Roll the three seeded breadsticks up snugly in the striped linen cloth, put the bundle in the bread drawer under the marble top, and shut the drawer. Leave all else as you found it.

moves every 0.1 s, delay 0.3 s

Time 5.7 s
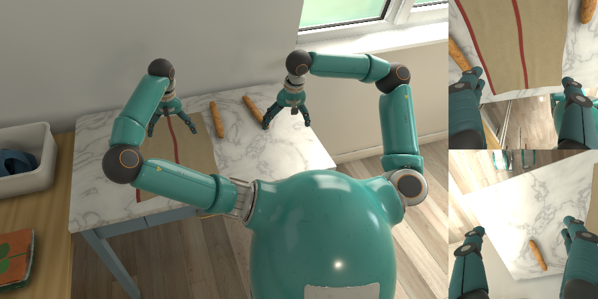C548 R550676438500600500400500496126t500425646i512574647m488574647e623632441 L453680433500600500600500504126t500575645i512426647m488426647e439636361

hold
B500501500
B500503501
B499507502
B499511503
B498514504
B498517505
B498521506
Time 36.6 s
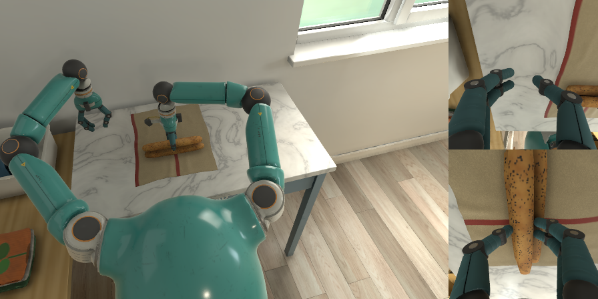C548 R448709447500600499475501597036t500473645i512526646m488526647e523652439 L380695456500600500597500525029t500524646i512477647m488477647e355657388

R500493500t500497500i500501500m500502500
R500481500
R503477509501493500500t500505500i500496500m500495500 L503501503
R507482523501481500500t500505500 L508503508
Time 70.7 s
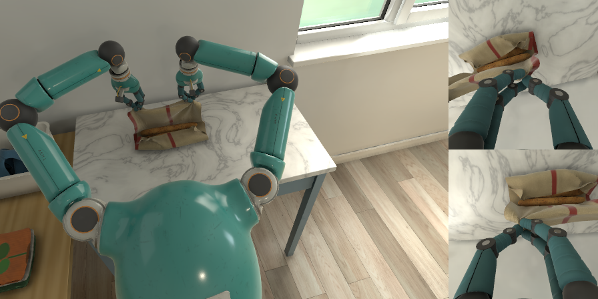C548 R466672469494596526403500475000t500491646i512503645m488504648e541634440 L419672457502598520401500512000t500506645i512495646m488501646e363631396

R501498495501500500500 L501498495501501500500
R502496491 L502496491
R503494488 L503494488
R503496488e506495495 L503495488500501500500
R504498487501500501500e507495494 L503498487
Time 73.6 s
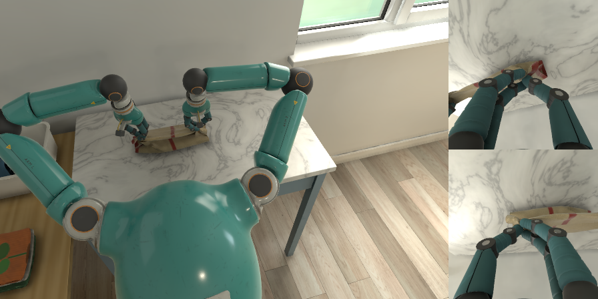C548 R474682439494597525403500475000t500491646i512503645m488504648e552633436 L426683427505597522403499523000t500506645i512495646m488501646e354633388

R503524487 L503524488500503499500
R503527490 L502527491500502500500
R502529493 L501530494500502500500
R501529496 L501529497500502500500
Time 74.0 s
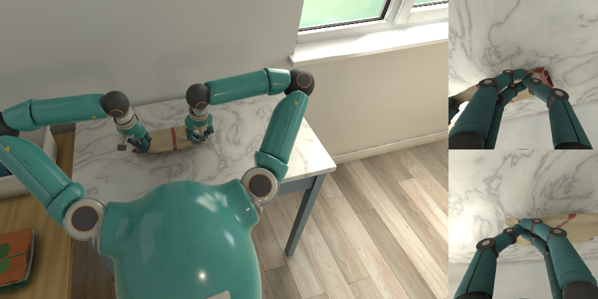C548 R475691433494597525403500475000t500491646i512503645m488504648e552634436 L428692421506597522404500528000t500506645i512495646m488501646e352635388

R500528499500500500500 L500528499
R500526502501500500500 L500526502500501500500
R499524505 L499524505501501500500
R499521506e496508505 L498522507e500508505
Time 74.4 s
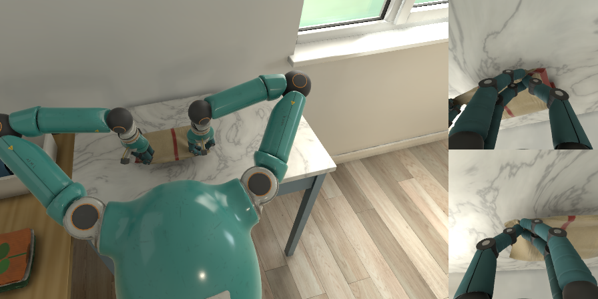C548 R476704431494597525403500475000t500491646i512503645m488504648e551638439 L428704419507597522405500530000t500506645i512495646m488501646e351639391

R499519505501500500500 L498519506501500500500
R499511503 L499511503
hold
hold
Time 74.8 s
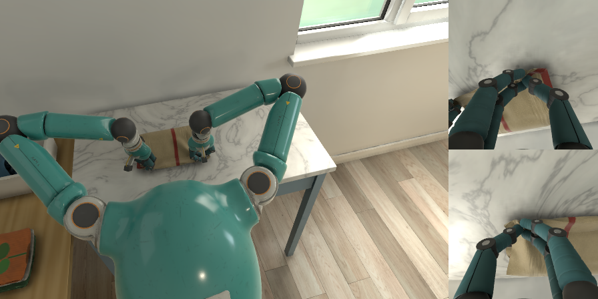C548 R475714433494596526403500475000t500491646i512503645m488504648e549642442 L428714421507597523405500531000t500506645i512495646m488501646e351643394

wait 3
R500499500t500508496i500496499 Lt500493497m500504498
Rt500502498i500503500m500499498 L500499500t500500498i500498499m500497499
R500499500t500492499i500513501m500511499 Lt500511500i500488501m500487500
R500499500t500485500i500519501m500517499 L500498500t500517501i500483501m500481501
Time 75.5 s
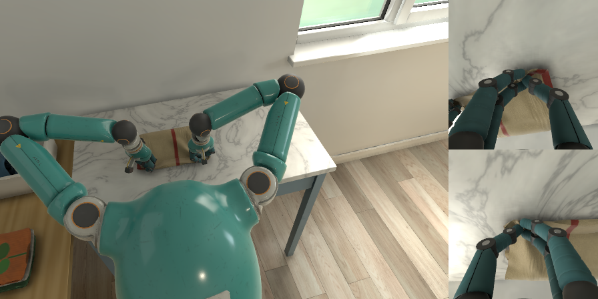C548 R475714434494596527403500475000t500491646i512503645m488504648e549643443 L428715421507597523405500531000t500506645i512495646m488501646e351644394

R500498500t500485501i500517501m500519500 Lt500517501i500484501m500485500
R500498500m500513500 L500498500t500510500m500486500
R500498500m500506500 L500498500i500496500
R500497500 L500497500i500498500m500493501
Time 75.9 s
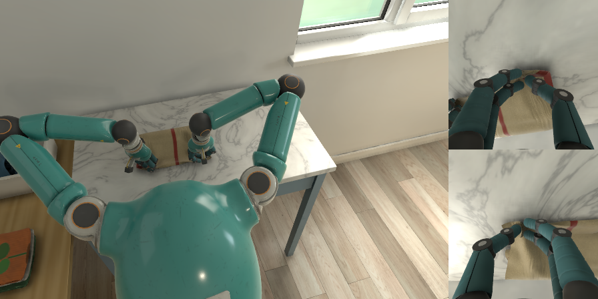C548 R475714434494596527403500475016t500482645i512516646m488514647e549643442 L428714421507597523405500531015t500518646i512484647m488488647e351643394

R501489500498500500500 L501490499499501500500t500509500i500490500m500488500
R502480500497498499500t500501500i500499500m500499500 L501482499497504501500t500517500i500482500m500481500
R504473507497490497500 L503476504495510504500t500524500i500476500m500475500
R507469515498481495500 L505473511493516506500t500527500i500473500m500473500
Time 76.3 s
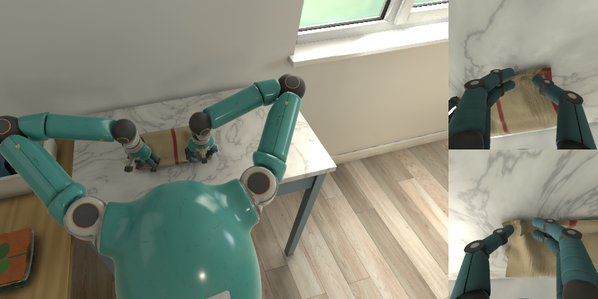C548 R475712433494596526403500475030t500476646i512523647m488523647e550642442 L428713421507597523405500531030t500525645i512477647m488477647e351643393

R511470525499473493500 L508471520492521508500t500521500i500478500m500478500
R514475532501468492500e518502492 L510471525492525508500t500514499i500486499
R517486536502467492500e518506493 L511479526494524506500
R519496537503467492500e518511495 L512489525496521503500t500503500
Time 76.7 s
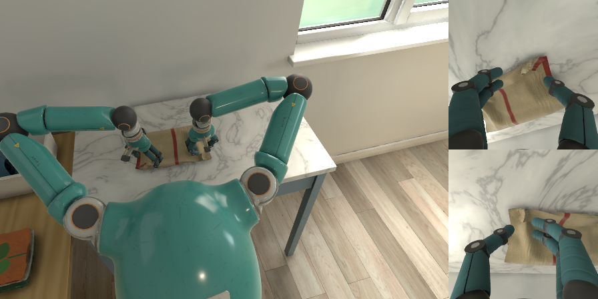C548 R478700438494598521410504457028t500476646i512522647m488522647e556641438 L429702424504599514412497547084t500552646i512450647m488450647e357639397

R520502538504467492500e517513496 L513497525497520502500t500501500
R519502538504467493500e515512496 L513500526498519501500
R519503538503467493500e513510496 L513503525498517500500
R519503538504468493500 L514504525498517499500
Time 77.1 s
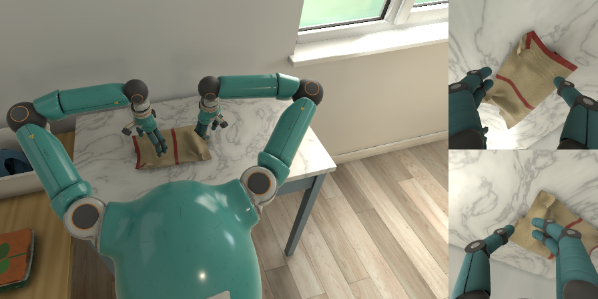C548 R485695453495598521442515420028t500477646i512522647m488522647e564645435 L434695436499600505433496574103t500561645i512440647m488441647e366639405

R519503538504468493500 L514504525499517500500
R519503536504468493500 L513504524499517500500
R516502531503472494500 L512502522499515500500
R512501524503479495500 L510502518499512500500
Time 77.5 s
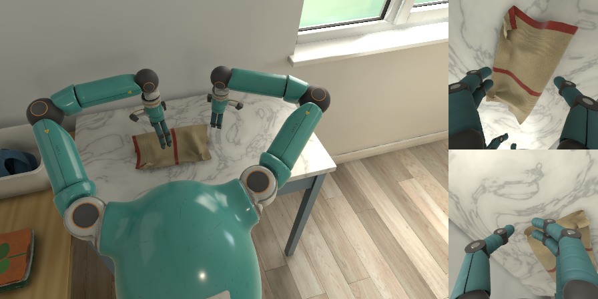C548 R494697470495597523487523403028t500477646i512522647m488522647e569649434 L440696447500600502456498590103t500561645i512440646m488440647e375643413

R507501514502488497500 L506502510499507500500
hold
hold
hold
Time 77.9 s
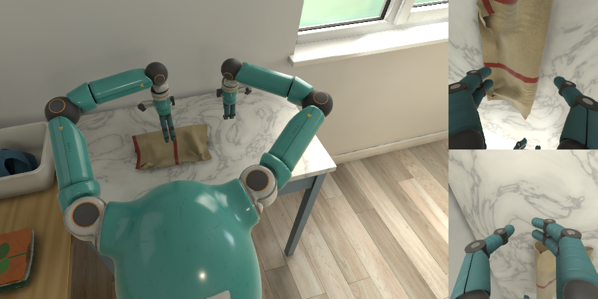C548 R500697482494597525524526406028t500477646i512522647m488522647e571652434 L445697455499600500475500597103t500561645i512440646m488440647e381646417

hold
hold
L500510501
L499521501
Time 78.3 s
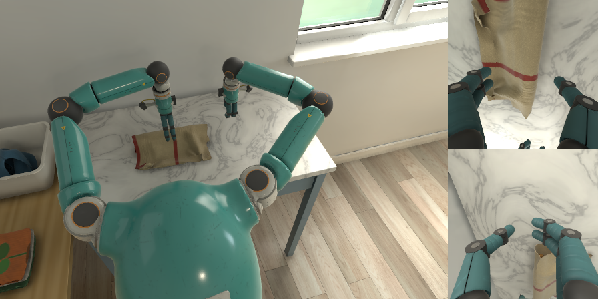C548 R500698483494597525526526407028t500477646i512522647m488522647e571652434 L445697455499600500475500597103t500561645i512440646m488440647e381646417

L499528501e496509502
L500528501
L500526501
L500525501
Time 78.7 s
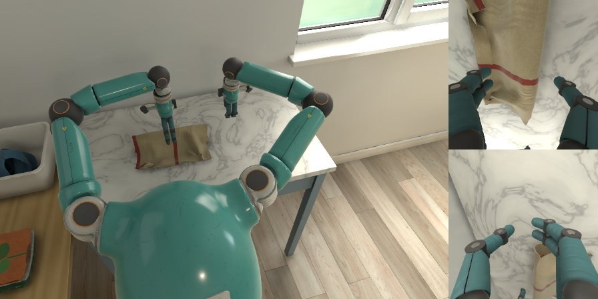C548 R500698483494597525526526407028t500477646i512522647m488522647e571652434 L445704456500600499475500597103t500561645i512440646m488440647e380648418

R500500500 L500522500
L500519500
L500511500
hold
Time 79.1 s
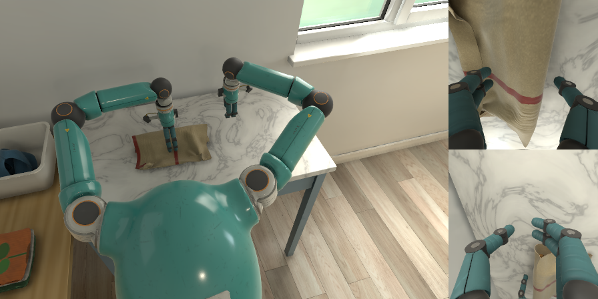C548 R500698483494597525526526407028t500477646i512522647m488522647e571652434 L445715456500600499475500597103t500561645i512440646m488440647e380653420

hold
Lt500491500i500509500m500508500
L500501500501500500500t500487500i500512500m500511500
Li500513500m500512500
Lt500492500i500513500m500512500
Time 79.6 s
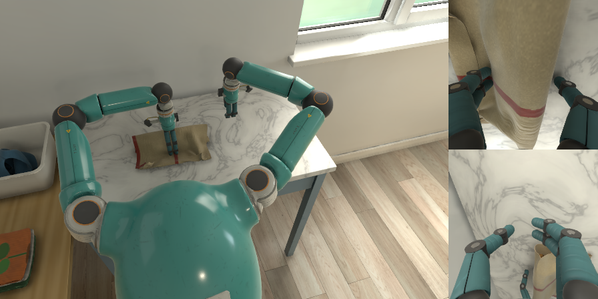C548 R500698483494597525526526407028t500477646i512522647m488522647e571652434 L445718456500600499475501597103t500561645i512440646m488440647e380655420

Lt500496500i500513500m500512500
Lt500496500i500513500m500512500
Lt500494500i500512500m500512500
Lt500492500i500505500m500506500
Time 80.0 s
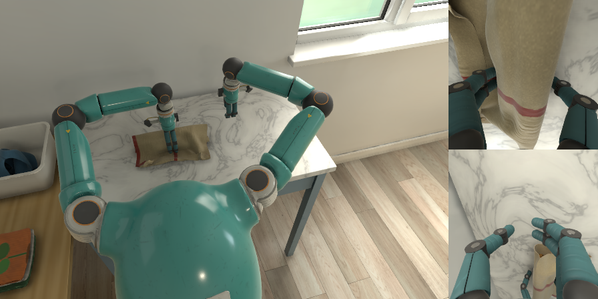C548 R500698483494597525526526407028t500477646i512522647m488522647e571652434 L445717456500600500475500597078t500549645i512454646m488452646e379655420

Lt500492500i500505500m500505500
Lt500493500m500505500
Lt500501500
Lt500497500i500502500m500502500
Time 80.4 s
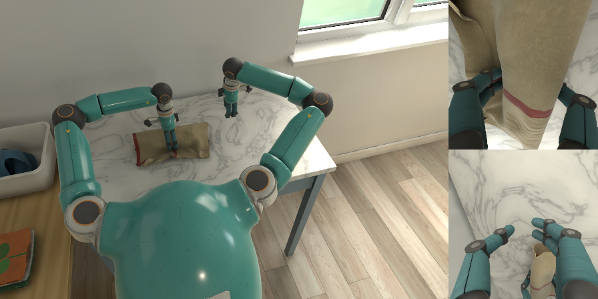C548 R500698483494597525526526407028t500477646i512522647m488522647e571652434 L445717456500600500475500597066t500545645i512462646m488461646e379655420

Lt500492500i500505500m500505500
Lt500487499i500508499m500508499
Lt500487499i500509499m500509499
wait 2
L500490500
L500478500
L500467500
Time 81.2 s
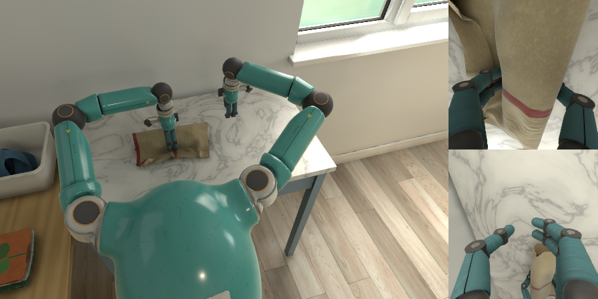C548 R500698483494597525526526407028t500477646i512522647m488522647e571652434 L445717456500600500475500597065t500544646i512462646m488461646e379655420

L499463499
L496462498
L493465496500502500500
L488470494500511500500
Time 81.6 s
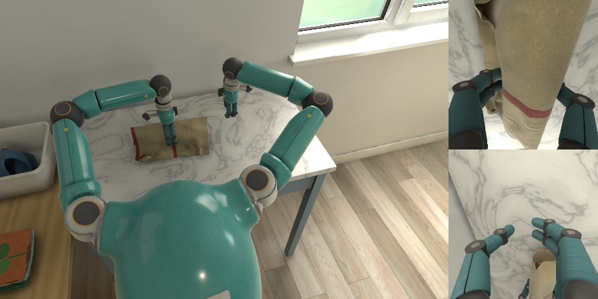C548 R500698483494597525526526407028t500477646i512522647m488522647e571652434 L445705456500600500475500597065t500544646i512462646m488461646e380649418

L483478492500521500500
L477484489500528500500
L474489487500531500500
L471491486500532500500e475500485
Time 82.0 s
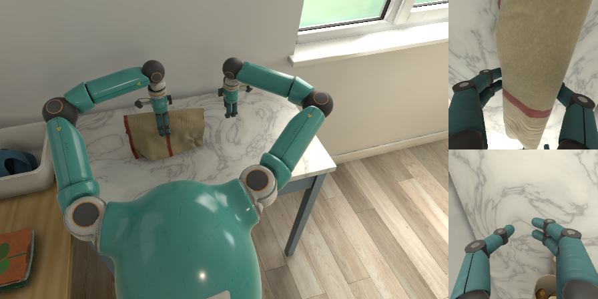C548 R500698483494597525526526407028t500477646i512522647m488522647e571652434 L440693454500600501491499600065t500544646i512462646m488461646e376645415

L470491485500532500500
L470492485499532500500
L470492485499532500500i500509499m500510499
L470492485500532500500
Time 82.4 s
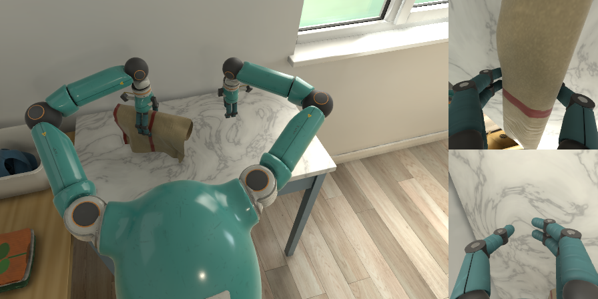C548 R500698483494597525526526407028t500477646i512522647m488522647e571652434 L428688448500600501537499593065t500544646i512462646m488461646e366645408

L471492485500531500500
L475494487500527500500t500488499i500509499
L481495491500520500500
L490497495500511500500
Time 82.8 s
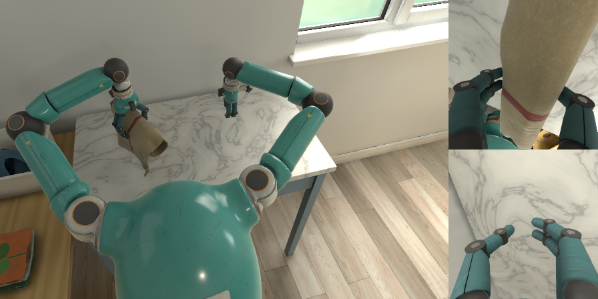C548 R500698483494597525526526407028t500477646i512522647m488522647e571652434 L415685441500600500576500565064t500543646i512463646m488460647e355648401

hold
hold
hold
hold
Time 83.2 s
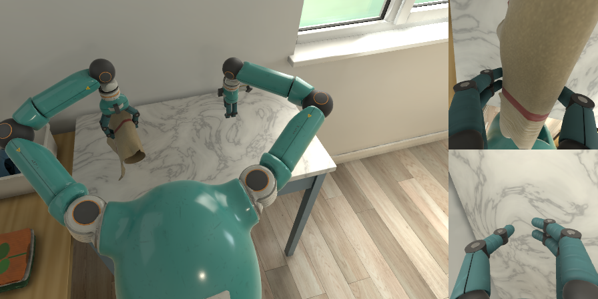C548 R500698483494597525526526407028t500477646i512522647m488522647e571652434 L410684439500600500587500550064t500543646i512463646m488460647e351649397

hold
hold
hold
hold
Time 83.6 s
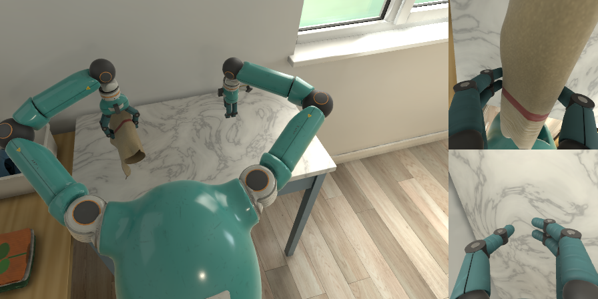C548 R500698483494597525526526407028t500477646i512522647m488522647e571652434 L410684439500600500587500550064t500543646i512463646m488460647e351649397

hold
hold
hold
hold
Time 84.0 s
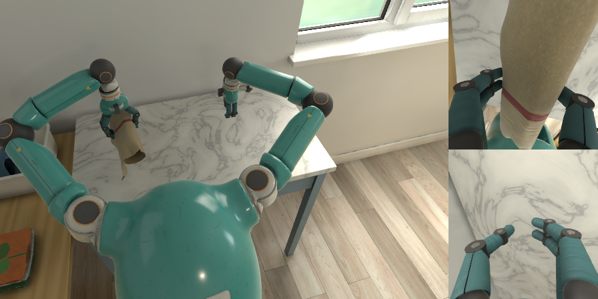C548 R500698483494597525526526407028t500477646i512522647m488522647e571652434 L410684439500600500587500550064t500543646i512463646m488460647e351649397

hold
hold
hold
B499500500
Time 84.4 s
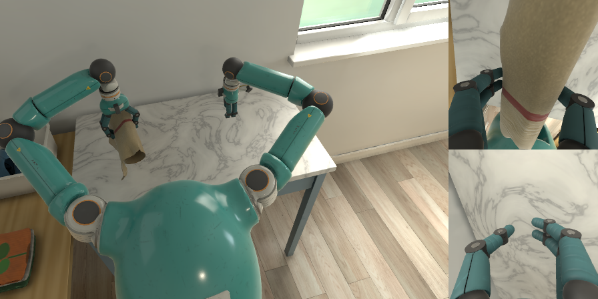C548 R500698483494597525526526407028t500477646i512522647m488522647e571652434 L410684439500600500587500550064t500543646i512463646m488460647e351649397

B498499500
B497499500
B496499500
B495499500
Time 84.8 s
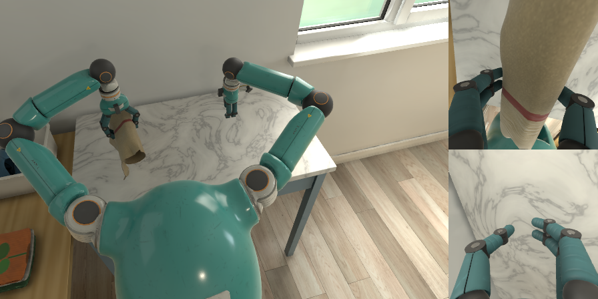C548 R501698482494597525526526407028t500477646i512522647m488522647e571652434 L410684438500600500587500550064t500543646i512463646m488460647e352649397

B495498500
B494498500
B494498500
B493498500
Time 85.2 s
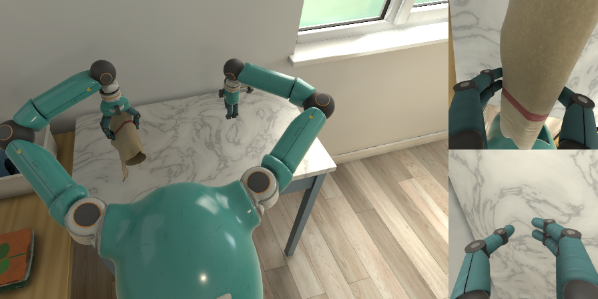C548 R501697480494597525526526407028t500477646i512522647m488522647e572652432 L411684436500600500587500550064t500543646i512463646m488460647e353649395

B492498500
B491497500
B491497500
B491497500
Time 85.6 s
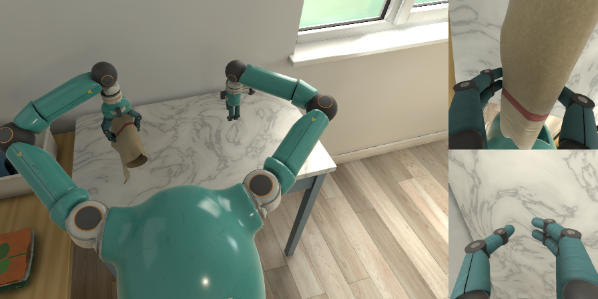C548 R503698478494597525526526407028t500477646i512522647m488522647e573652429 L412684434500600500587500550064t500543646i512463646m488460647e354649393

B490497499
B490497499
B490497500
B490497500
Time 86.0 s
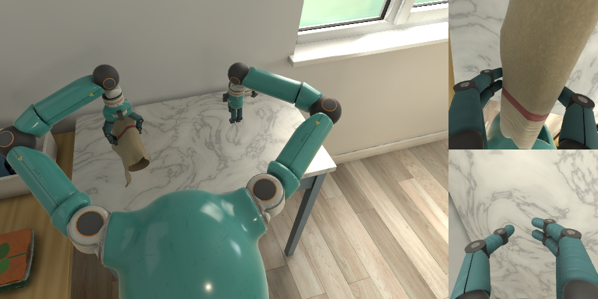C548 R505698474494597525526526407028t500477646i512522647m488522647e576652425 L415684430500600500587500550064t500543646i512463646m488460647e356649389

B489497500
B489497500
B490496500
B491496500
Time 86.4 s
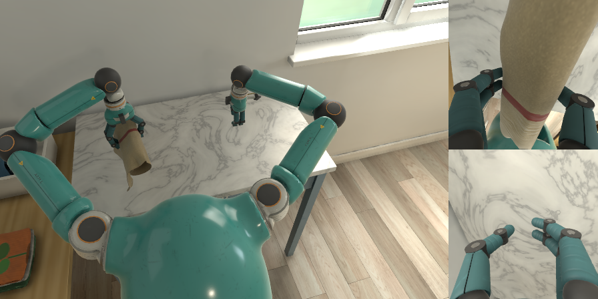C548 R508698470494597525526526407028t500477646i512522647m488522647e578652421 L417684426500600500587500550064t500543646i512463646m488460647e359649385

B491497500
B490498500
B491498500
B492497500
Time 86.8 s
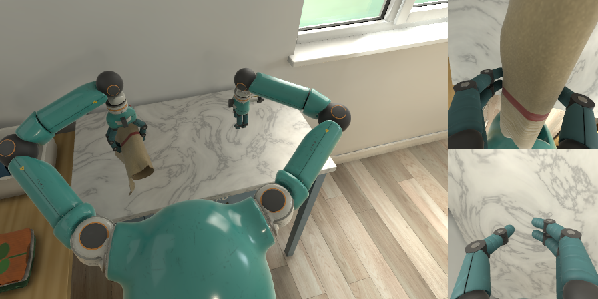C548 R510698466494597525526526407028t500477646i512522647m488522647e580652417 L420684422500600500587500550064t500543646i512463646m488460647e361649381

B492497500
B493498500
B494498500
B494498500
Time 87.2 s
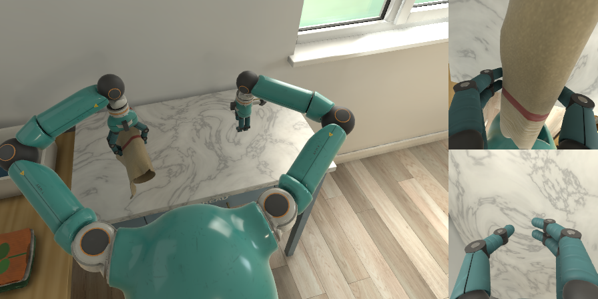C548 R512698463494597525526526407028t500477646i512522647m488522647e582652414 L421684419500600500587500550064t500543646i512463646m488460647e363649378

B495498500
B496499500
B497499500
B497499500
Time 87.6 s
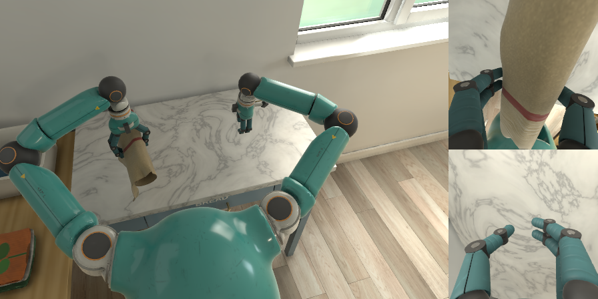C548 R514698460494597525526526407028t500477646i512522647m488522647e584652412 L423684417500600500587500550064t500543646i512463646m488460647e365649375

hold
hold
hold
B499500500
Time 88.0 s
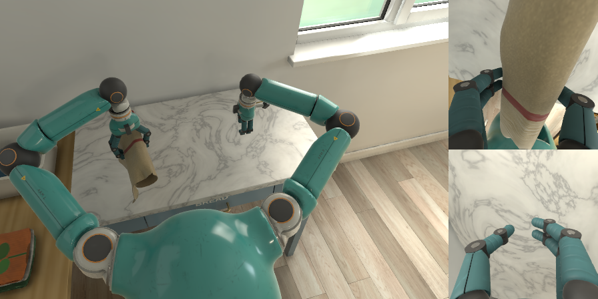C548 R514698459494597525526526407028t500477646i512522647m488522647e584652410 L423684415500600500587500550064t500543646i512463646m488460647e365649374

B497499499
B496499499
B496499500
B495498500
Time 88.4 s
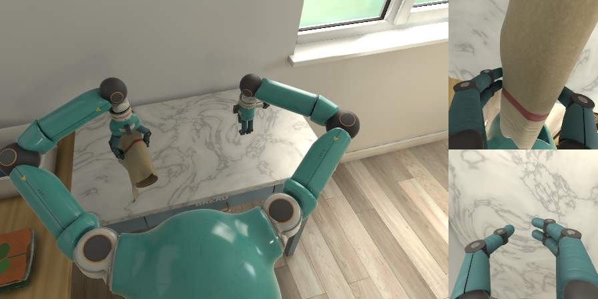C548 R514698459494597525525526407028t500477646i512522647m488522647e585652410 L424684415500600500587500550064t500543646i512463646m488460647e365649374

B494498500
B493498500
B492498500
B492497500
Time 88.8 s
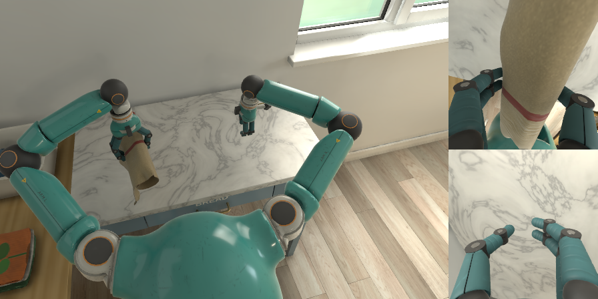C548 R516698457494597525525526407028t500477646i512522647m488522647e586652408 L425684413500600500587500550064t500543646i512463646m488460647e367649372

B491497500
B491497500
B491497500
B490497500
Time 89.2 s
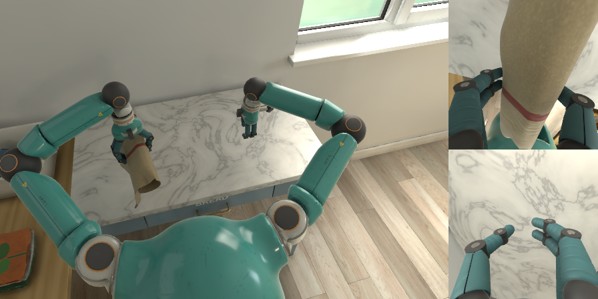C548 R518698454494597525525526407028t500477646i512522647m488522647e588652405 L427684410500600500587500550064t500543646i512463646m488460647e368649369

B490497500
B490497500
B490497500
B490497500
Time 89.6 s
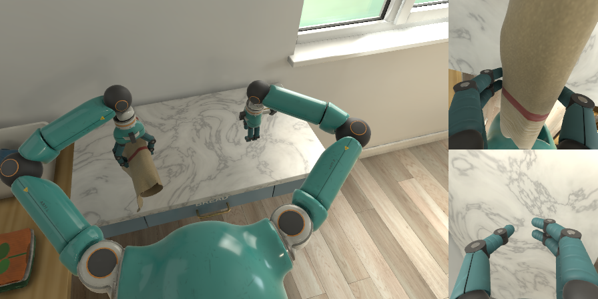C548 R520698450494597525525526407028t500477646i512522647m488522647e590652401 L429684406500600500587500550064t500543646i512463646m488460647e371649365

B490497500
B490497500
B490497499
B491497499
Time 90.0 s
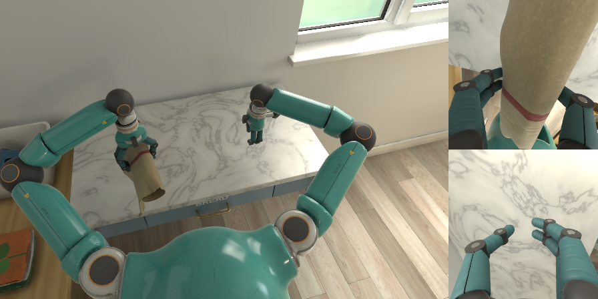C548 R522698446494597525525526407028t500477646i512522647m488522647e592652397 L431684402500600500587500550064t500543646i512463646m488460647e373649361

B492497500
B493498500
B493498500
B494498500
